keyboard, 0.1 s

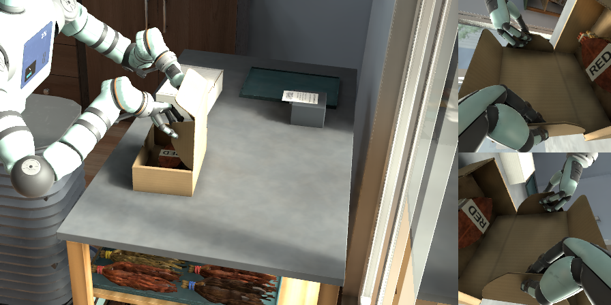R -99 809 1432, 57 81 -17, 46 -14 88, 0, tips 13 31 103, 17 40 104, 4 43 103. L -69 810 1633, 59 81 9, -34 14 93, 0, tips 12 -31 103, 18 -39 104, 3 -48 103. Base. Camera 982, 2 51 86, 100 -4 0

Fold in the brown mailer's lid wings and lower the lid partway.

R> q3 L> s1 x1 thumb 1 -3 -2 index 0 2 -2
